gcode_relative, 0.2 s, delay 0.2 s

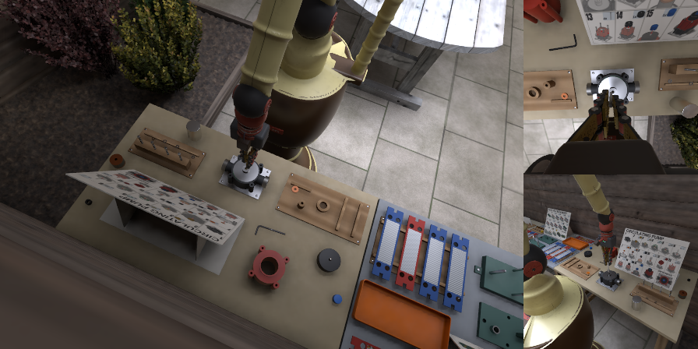R 431 -19 956, 0 1 -100, 0 -100 -1, 6. Base. Camera 827 124 1756, -41 -9 -91, -39 92 8

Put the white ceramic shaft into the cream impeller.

G91 G1 X-0.2 Y0.4 Z0.1 A0.0 B0.0 C0.0 S0.0
